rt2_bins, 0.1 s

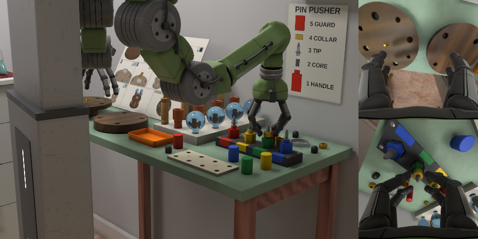R 464 -89 72, 8 13 -99, -83 56 0, 27, tips 18 -21 146, 18 21 146, -18 22 147, -18 -21 147. L 196 494 109, 0 0 -100, 34 -94 0, 126, tips 18 74 147, 18 -74 147, -18 -74 147, -18 74 147. Base. Camera -422 -1125 448, 49 84 -25, 86 -50 0

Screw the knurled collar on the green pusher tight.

0 125 129 128 128 128 170 201 128 128 128 128 128 128 128 128 128 128 128 128 128 128 128 128 128 128 0 128 128 128 128 128 128 128 128 128 128 128 128 128 128 128
